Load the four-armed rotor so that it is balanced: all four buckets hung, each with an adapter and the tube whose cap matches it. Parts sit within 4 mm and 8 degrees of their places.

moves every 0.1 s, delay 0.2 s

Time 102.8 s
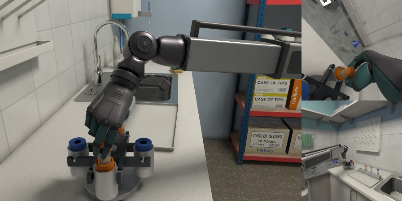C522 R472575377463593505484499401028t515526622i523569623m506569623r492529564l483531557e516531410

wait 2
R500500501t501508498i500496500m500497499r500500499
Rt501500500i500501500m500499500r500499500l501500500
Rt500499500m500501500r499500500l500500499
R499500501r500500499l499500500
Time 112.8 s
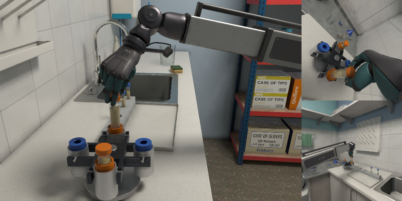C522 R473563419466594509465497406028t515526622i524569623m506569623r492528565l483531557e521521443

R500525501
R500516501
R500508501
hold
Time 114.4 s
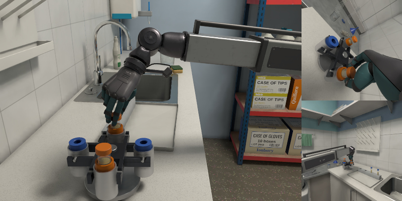C522 R473576419466594510465497406032t515524622i524571623m506571623r493528565l483531557e521533444

Rt501497500m500503500l500500508
Rr499503507l500500506
R500499501r500502507l499501508
R500492501r500502506
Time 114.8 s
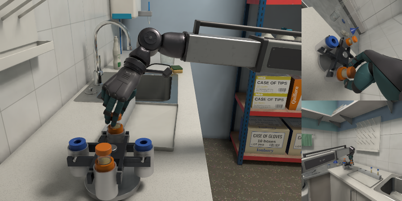C522 R473577419466594510465497406040t515520622i524575623m506576623r492529570l483531562e521533444

R499483501l500501506
R499472507500501500500r500500502
R499464517t500501500i500498500m500498500r500500501l500501503
R498471534500503500500t500505500i500494500m500495500
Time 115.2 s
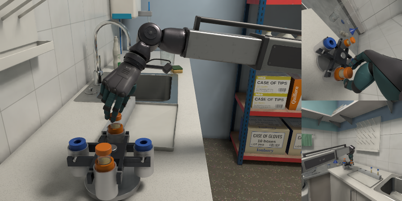C522 R473572419466594510465497406041t515520622i524575623m506576623r492531577l482532569e521530444

R497486548500504500500m500494500
R497497556500505500500t500504500m500496500
R497500558501505500500t500503499i499497499m500498499r500500499l501500500
R497500558501506500500t500499500i499500500m500499500r499500500
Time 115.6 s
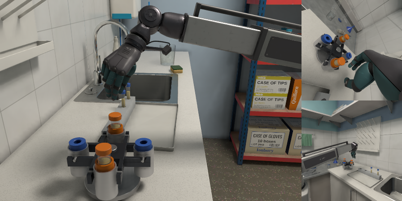C522 R473562434467594511461497408031t515524622i524570623m506570623r492531578l482532570e521521453

R496500558501506500500t500501500i500501500
R497500558501505500500
R497501558501505500500
R497501558501505500500m500501500r500500499
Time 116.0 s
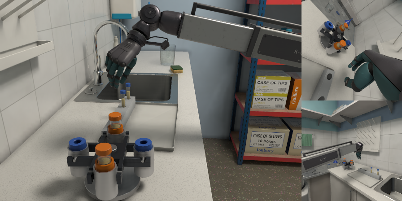C522 R471562458467593514454497411029t515525622i523570623m506569623r491531578l482532570e522521472

R497502557501505499500l500500501
R497506556501505499500
R497512554501505500500
R497522547501505500500
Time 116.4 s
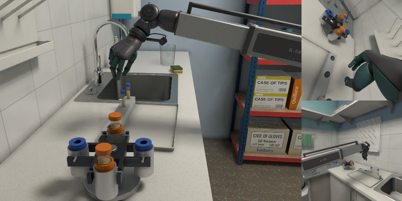C522 R471563482469594517448498415029t516526622i524570623m506570623r491531578l482532570e521521491

R498530537501504500500
R499530522
R500524509
R500514502
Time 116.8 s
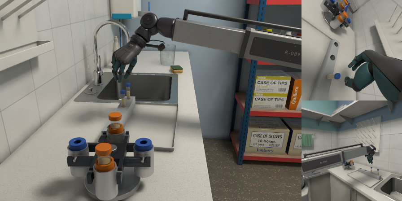C522 R470573500470593520443499418029t515526622i524570623m506570623r491531578l481532571e521528506

hold
hold
hold
R499505500
R499511500
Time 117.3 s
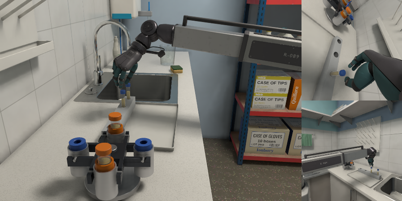C522 R470578501470593520442499418029t515526622i524570623m506570623r491532578l481532571e521534507

R499516499
R499517499
R499516500
R500512500
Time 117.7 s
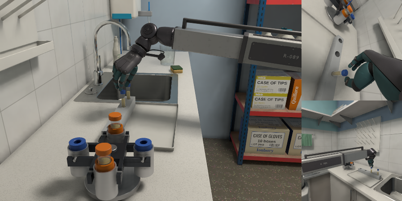C522 R470582501470593520443499418029t515526622i524570623m506570623r491532578l481532571e521537507

R500507500
hold
hold
Rt500503500i500497500m500496500
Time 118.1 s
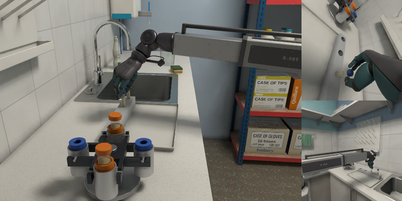C522 R470587501470593520442499418029t515526622i524570623m506570623r491532578l481532571e521541507

Rt500506500i500494500m500493500
Rt499509501i500491500m500490500
Rt499508500i500495500m500494500
Rt500501500i500495499m500495500
Rt501504498i500499500m500497499l501500500
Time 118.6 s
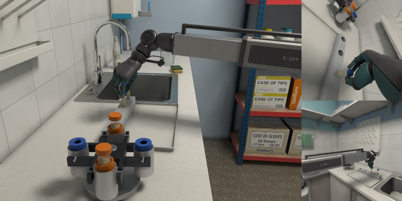C522 R470587501470593520442499418017t515531622i524564623m506563623r491532578l481532571e521541507

Rt501509496i499497499m500495497r501499497l501500498
Rt502515495i499495499m500494497r501499496l502499496
Rt501514495m499493497r500499496
Ri499493499r500499496l502500496
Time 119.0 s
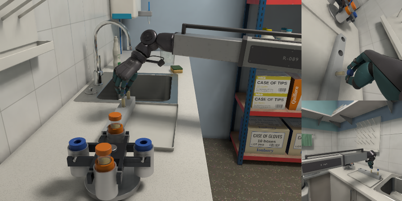C522 R470587501470593520442499418015t515532622i524563623m506562623r491531578l482532570e521541507

Rm499492497r500499496l502500496
Rr500499496l501500496
Rr500499496l501499496
R500496500r500499496l500499496
R499489500r500499496
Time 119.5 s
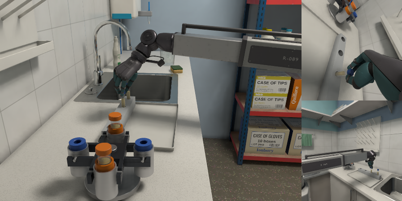C522 R470587501470593520442499418013t515533622i524562623m506561623r492530572l484531563e521541507

R499477500r500499496l500500498
R499463501r500500496l501501498
R499453498
R498449492
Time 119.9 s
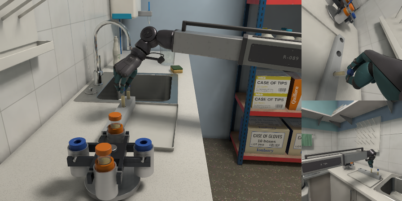C522 R469582501470593520442499418013t515533622i524562623m506561623r492528568l483530559e521537507

R496451482500499500500r500500497
R494457471500497500500
R493466461500496500500
R491476453500496500500
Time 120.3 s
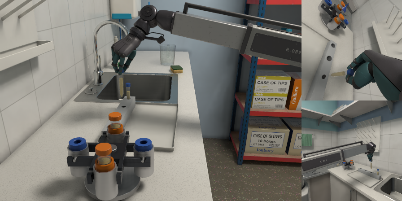C522 R469562498470593520443499418013t515533622i524562623m506561623r492529566l484531557e520520504

R490486448500495500500
R490494446500495500500
R490498447500495500500
R491499446499495500500
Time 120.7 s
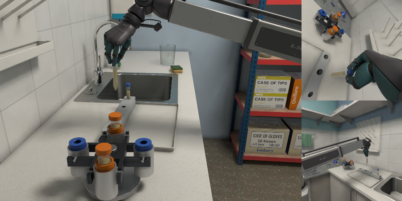C522 R466551479469593519448500415013t515533622i524562623m506561623r492528565l484531557e516510489

R490500446499495500500
R490500446500495500500
R490500446500495500500
R491500446499495500500
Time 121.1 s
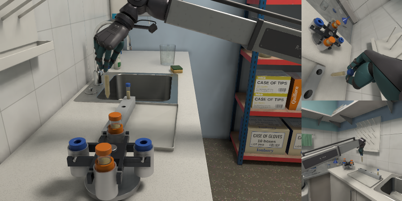C522 R462550456468593516454500411013t515533622i524562623m506561623r492528565l484531556e511510472

R491500447499495500500
R490500446499494500500
R490500446500494500500
R490501446500495500500
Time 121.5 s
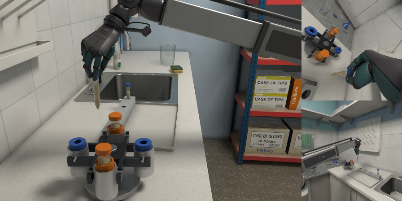C522 R458550433467593514460500408013t515533622i524562623m506561623r492528565l484531556e506509453

R491501448499495501500
R491503452499495501500
R493505460499496500500
R495507472
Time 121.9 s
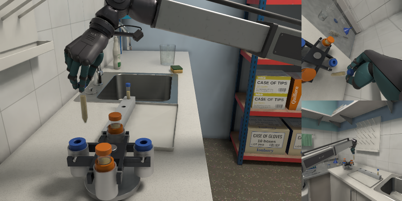C522 R454551410466593512468500405013t515533622i524562623m506561623r492528565l484531556e500509435

R497505486499499500500
hold
R500500501t500513496
hold
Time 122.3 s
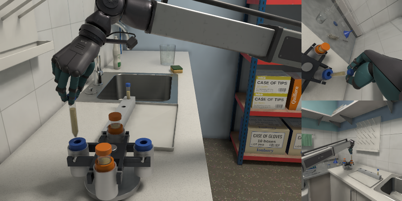C522 R451553397466593510471500404013t515533622i524562623m506561623r492528565l484531556e497511424

hold
hold
hold
R500500502
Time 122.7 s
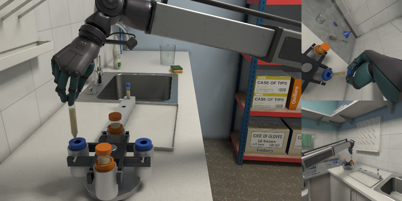C522 R451553397466593510471499404013t514532622i524561623m506561623r492528565l484531556e497512424

R500500503
hold
hold
hold
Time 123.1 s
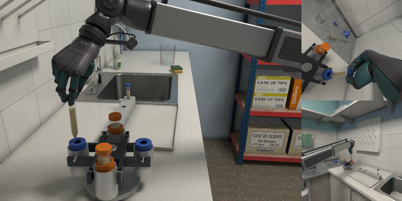C522 R451553398466593510471499404013t514532622i524561623m506561623r492528565l484531556e497512425

R500502501499500499500
R501506501497500498500
R501512502
R500516502498500499500
R500522501t503513496
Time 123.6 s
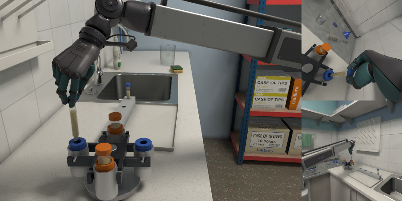C522 R452555397467594507471498404013t514532622i524561623m506561623r492528565l484531556e497513425

R500527501
R500532501
R500533501
R500527501
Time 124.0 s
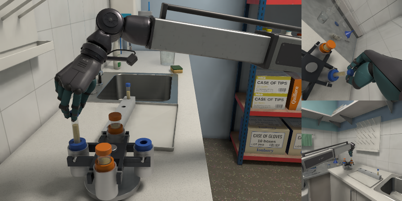C522 R452565397468594506471497404013t515532622i524561623m506561623r492528565l484531556e497521426

R500517501
R500509501
hold
hold
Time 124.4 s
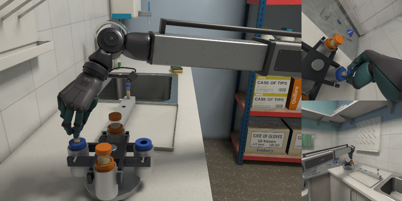C522 R452575397468594507471497404013t515532622i524561623m506561623r492528565l484531556e497531426

Rt501510497i499496499m500495498
R500500502t500504499i500499500m500498499r500500499
Rt500499500i500501500m500501500r500500501l500500501
Rr499500500l499500500
Rt500499500i500501500m500501500r500500499l500500499
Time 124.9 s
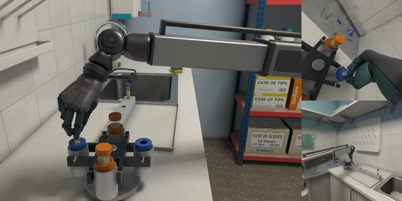C522 R452575397468594507471497404014t514532622i524561623m506561623r492528565l484531557e497532426

Ri500501500m500501500r500500499l501500500
Rt500497500i500503500m500503500l501500500
Rt501495500i500506500m500506500r500500503l500500502
R500500501t501497500i500505500m500505500l499500509
Rr499502508l499500507
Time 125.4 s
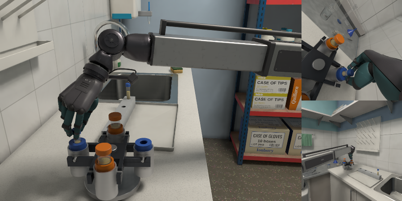C522 R452576398468594507471497404019t514530622i524564623m506563623r492528565l484531556e497532426

R500498501m501501500r499502507l499501509
R499492501r500501505l500501505
R500484503r500501503l500502504
R502476513500501500500i500499500r500501503l500501502
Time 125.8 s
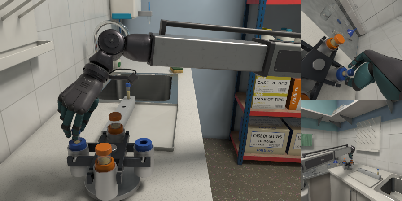C522 R452575398468594506471497404027t515527622i524569623m506568623r492530573l482531564e497532426

R504473525500502500500t500499500i500501500m500501500l500501502
R506482539500504500500
R507493550501505500500l500500503
R509499556501505500500
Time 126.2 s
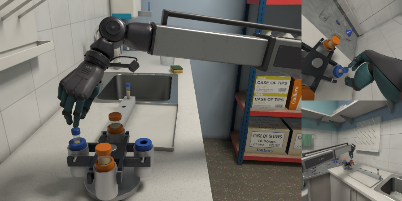C522 R453567402468594507470497405027t515527622i524568623m507569623r492531577l482532568e498524430

R509499556501505501500l500500501
R509500555500506501500
R508500555501506500500
R508500556501506500500
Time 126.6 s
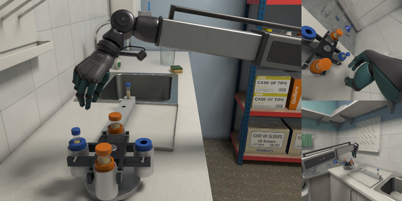C522 R456565424468594510463497407028t515526622i524569623m507569623r492531578l482532570e504523447

R508499555501505500500
R509500555501505500500
R509500555501506500500
R509500555501506500500
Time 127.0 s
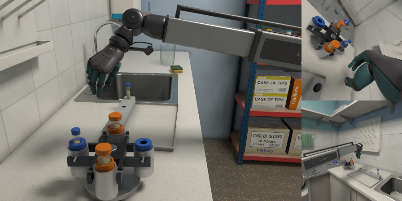C522 R460565447468594513456497410028t515526622i524570623m507569623r492531578l482532570e510523465

R508500555501506500500
R508500555501506500500
R508500556501506500500
R509500556501505500500
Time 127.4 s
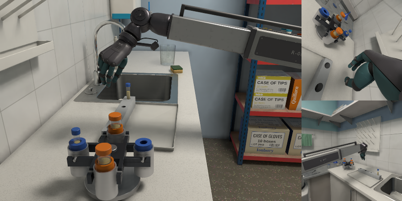C522 R464565470469594516449498414028t515526622i524570623m507569623r492531578l482532570e515523483

R509500556501505500500
R509500555501506500500
R508500555501506500500
R508501555501506500500
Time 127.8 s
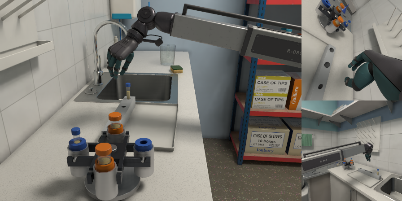C522 R468565493470593519442498418028t515526622i524570623m507569623r492531578l482532570e519523500

R508504552501506500500
R507516543501505500500
R505528532501503500500
R502530517
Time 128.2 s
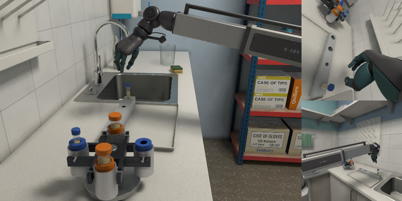C522 R471566516472593523436499424028t515526622i524570623m507569623r492531578l482532570e523523518

R500522506
R500512501
hold
hold
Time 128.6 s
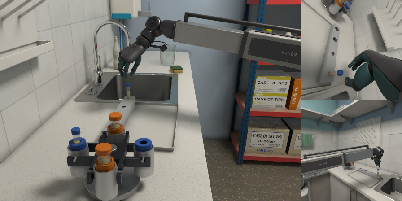C522 R473576525472593524434499425028t515526622i524570623m507569623r492531578l482532570e525532524

hold
R499500499
hold
R499500498
R499500498
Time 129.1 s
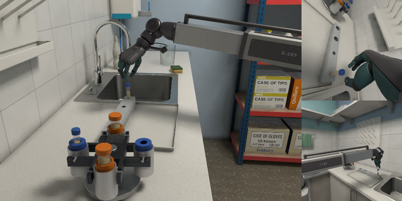C522 R473577525472593524434499425028t515526622i524570623m507569623r492531578l482532570e525533524

hold
hold
R500501500
R500506500
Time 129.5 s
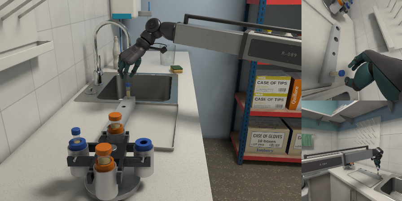C522 R473577524472593524434500425028t515526622i524570623m507569623r492531578l482532570e524533524

R499512499500501500500
R499517499
R499520500
R500518500
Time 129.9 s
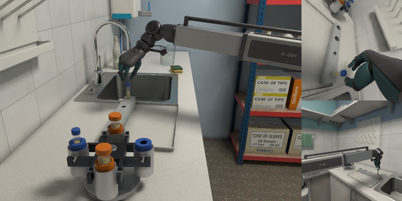C522 R472580524472593524433499426028t515526622i524570623m507569623r492531578l482532570e525535523

R500514500
R500508500
hold
hold
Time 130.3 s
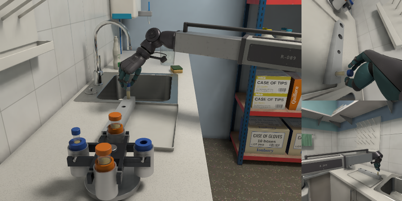C522 R472587524472593524433499426028t515526622i524570623m507569623r492531578l482532570e525541523

Rt500504500i500496500m500496500
Rt500508500i500493500m500492500
Ri500490499m500494500
Rt500505500i500494500m500494500
Rt500501499i499500500
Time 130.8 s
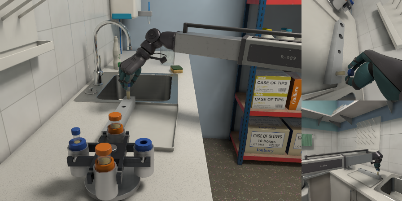C522 R472587524472593524433499426018t515531622i524565623m507564623r492531578l482532570e525542523

Rt501506498i499499500m500497499r500500499l501500500
Rt501512495i499496499m499496497r500499496l501499497
Rt501511496l502499496
Rt501510497i499494499m500495498r500499496
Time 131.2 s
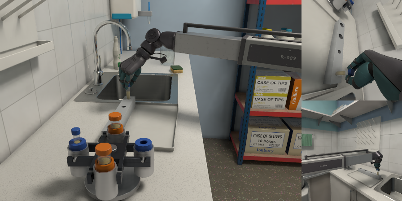C522 R472587524472593524433500426015t515532622i524563623m507561623r492531578l482532570e525542523

Rr500499496l502500496
Rr500499496l501499496
Rr500499496l501499496
Ri500496499r500499496l501499496
